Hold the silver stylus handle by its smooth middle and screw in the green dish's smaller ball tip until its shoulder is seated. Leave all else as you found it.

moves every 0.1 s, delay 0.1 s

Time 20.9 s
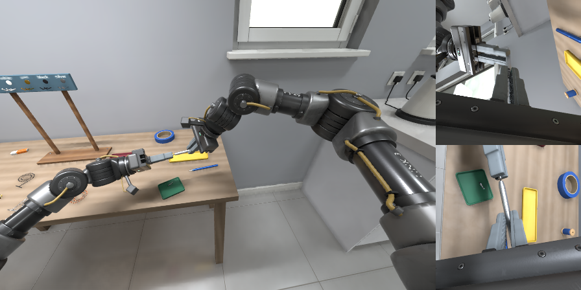C536 R473592367443578525466450580009e571542336 L458593361592499539472568568005e367601276

L500500500558500525500e493485502
L500500500558500525500
L500500500557500524500
L500500500557499524500
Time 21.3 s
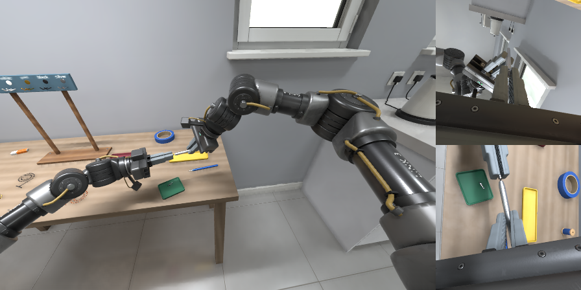C536 R473593367443578525466450580009e571542336 L458593361592499539462490592005e364596276

L500500500558499524500
L500500500558499525500
L500499500557500525500
L501500500557500525500e495486502
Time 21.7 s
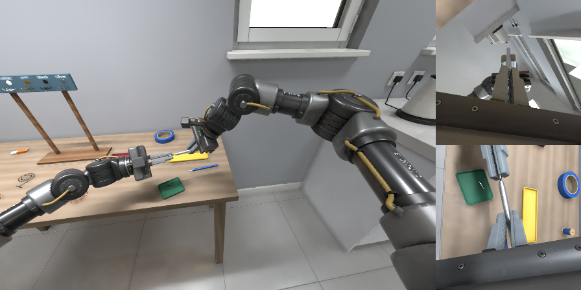C536 R473593367443578525466450580009e571543336 L458593361592499539476420554005e363593277

L501500500557500524500
L500500500558499524500
L500500500558499524500
L500500500557500524500
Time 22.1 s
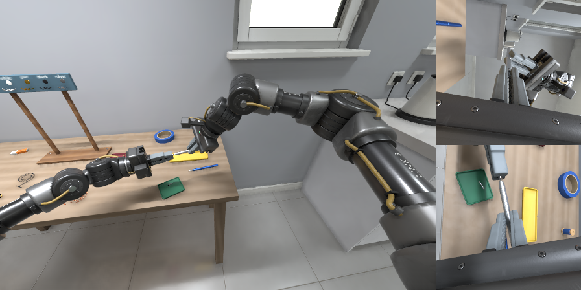C536 R473592367443578525466450580009e571542336 L458593361592500539508402481005e361588278

L501500500557500524500e498488503
L500499500557500524500
L501500499558499524500
L500500499557499524500
